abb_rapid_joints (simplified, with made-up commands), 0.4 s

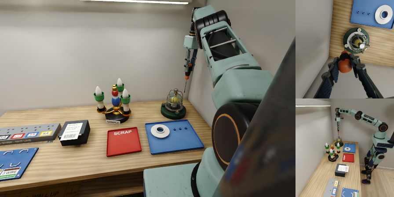R joints 11 66 -24 23 23 92 135, 700 -187 312, 2 0 -100, -42 91 -1, 31. Torso joints 453. Base. Camera -87 187 580, 85 -13 -51, -14 -99 2
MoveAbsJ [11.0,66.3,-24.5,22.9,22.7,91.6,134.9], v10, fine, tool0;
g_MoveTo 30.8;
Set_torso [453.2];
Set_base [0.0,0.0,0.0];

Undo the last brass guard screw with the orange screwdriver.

MoveAbsJ [8.2,68.6,-27.5,28.9,25.3,84.0,155.8], v200, fine, tool0;
g_MoveTo 0.0;
Set_torso [452.4];
